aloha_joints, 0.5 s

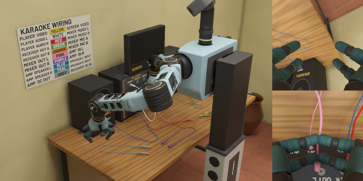R joints 63 36 -82 103 65 -86 -22, 443 -106 153, 4 0 -100, 2 100 0, 0, tips 19 -4 108, 19 7 108, -19 6 107, -19 -7 108. L joints 84 122 -106 120 94 -55 -127, 291 486 191, 27 -16 -95, 51 86 0, 57, tips 19 36 119, 19 -37 119, -19 -37 119, -19 36 119. Torso joints 815. Base. Camera -705 1323 1015, 61 -67 -41, -74 -67 -1
[1.465, 2.131, -1.849, 2.086, 1.633, -0.965, -2.223, 0.51, 0.019, 0.036, 0.119, 0.019, -0.037, 0.119, -0.019, -0.037, 0.119, -0.019, 0.036, 0.119, 1.102, 0.626, -1.426, 1.796, 1.132, -1.505, -0.392, 0.00, 0.019, -0.004, 0.108, 0.019, 0.007, 0.108, -0.019, 0.006, 0.107, -0.019, -0.007, 0.108, 0.815, 0.000, 0.000, 0.000]

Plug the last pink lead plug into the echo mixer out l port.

[1.466, 2.132, -1.850, 2.086, 1.634, -0.965, -2.225, 0.51, 0.019, 0.037, 0.119, 0.019, -0.037, 0.119, -0.019, -0.037, 0.119, -0.019, 0.036, 0.119, 1.090, 0.562, -1.437, 1.680, 1.110, -1.461, -0.452, 0.00, 0.019, 0.008, 0.098, 0.019, -0.010, 0.093, -0.019, -0.009, 0.094, -0.019, 0.008, 0.095, 0.815, 0.000, 0.000, 0.000]
